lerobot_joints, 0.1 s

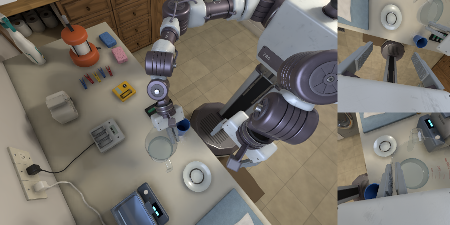R joints 86 27 -87 75 -51 19 58, 638 -3 137, 13 70 -70, 99 -11 7, 8. L joints 131 11 -124 80 -74 44 152, 556 118 290, 0 0 -100, 0 -100 0, 104. Torso joints 774. Camera 789 78 760, -30 -29 -91, -80 59 7
{"right_j1.pos": 86.4, "right_j2.pos": 27.0, "right_j3.pos": -86.6, "right_j4.pos": 74.7, "right_j5.pos": -51.0, "right_j6.pos": 19.4, "right_j7.pos": 58.2, "right_grip.pos": 8, "left_j1.pos": 131.5, "left_j2.pos": 11.3, "left_j3.pos": -124.2, "left_j4.pos": 79.8, "left_j5.pos": -74.2, "left_j6.pos": 43.8, "left_j7.pos": 152.2, "left_grip.pos": 100, "t1.pos": 774.5}

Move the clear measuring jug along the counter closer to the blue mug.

{"right_j1.pos": 88.9, "right_j2.pos": 23.9, "right_j3.pos": -90.4, "right_j4.pos": 68.1, "right_j5.pos": -53.2, "right_j6.pos": 29.0, "right_j7.pos": 48.4, "right_grip.pos": 0, "left_j1.pos": 131.5, "left_j2.pos": 11.4, "left_j3.pos": -124.1, "left_j4.pos": 80.0, "left_j5.pos": -74.2, "left_j6.pos": 43.7, "left_j7.pos": 152.4, "left_grip.pos": 100, "t1.pos": 774.7}
